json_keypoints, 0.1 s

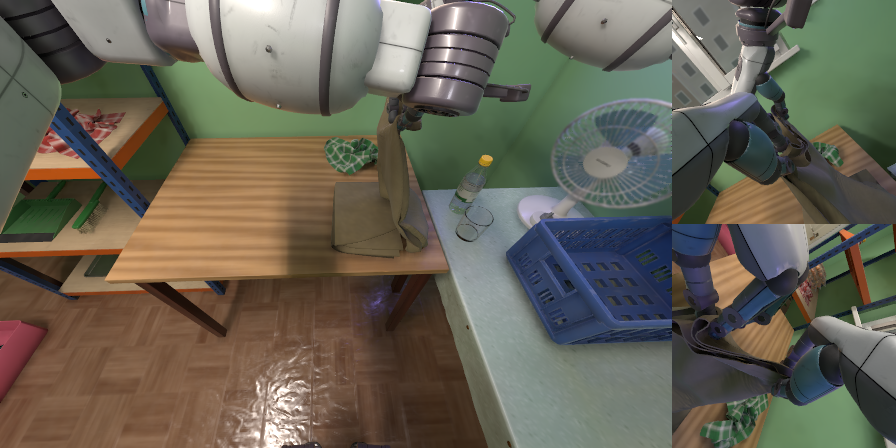R 820 -134 1155, 47 1 -88, -2 100 0, 0, tips 25 44 155, 30 65 155, 11 61 155. L 691 -137 1138, 41 1 -91, -91 -2 -41, 0, tips 22 -44 154, 31 -64 155, 5 -59 153. Base. Head 0 52. Camera 211 -2 1387, 62 0 -78, 0 -100 0
{"right": {"points": [764.2, -134.4, 1261.1, 820.6, -143.7, 1155.1, 820.2, -123.7, 1155.0], "thumb": [25.3, 43.9, 154.7], "index": [29.7, 64.9, 155.4], "middle": [10.7, 61.4, 155.1]}, "left": {"points": [641.9, -137.6, 1247.0, 682.1, -136.8, 1133.4, 700.3, -136.3, 1141.6], "thumb": [21.7, -43.7, 153.5], "index": [30.9, -64.1, 155.4], "middle": [5.0, -59.1, 153.5]}, "base": [0.0, 0.0, 0.000], "head": [0.001, 0.902]}

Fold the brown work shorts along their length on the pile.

{"right": {"points": [765.1, -108.6, 1267.0, 821.6, -117.7, 1161.1, 821.2, -97.7, 1161.1], "thumb": [25.8, 84.8, 136.5], "index": [28.5, 38.6, 143.4], "middle": [7.0, 48.8, 148.1]}, "left": {"points": [642.9, -108.8, 1251.0, 683.0, -109.0, 1137.4, 701.4, -108.4, 1145.7], "thumb": [25.8, -81.3, 136.4], "index": [27.7, -36.7, 142.1], "middle": [6.7, -49.6, 147.6]}, "base": [0.0, 0.1, 0.000]}
